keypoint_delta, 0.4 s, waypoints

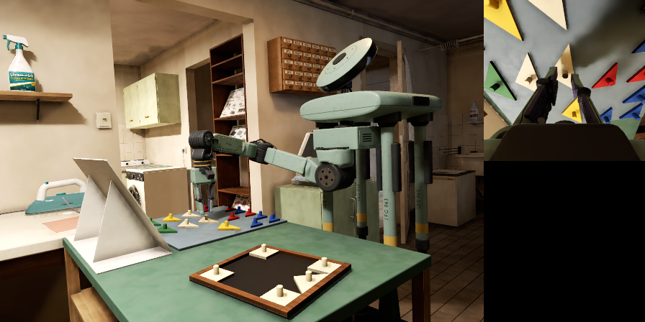R -143 234 1155, 0 100 0, 90 0 43, 24. Base. Camera 294, 0 6 100, 100 5 0

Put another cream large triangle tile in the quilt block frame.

R502522501 B500500500
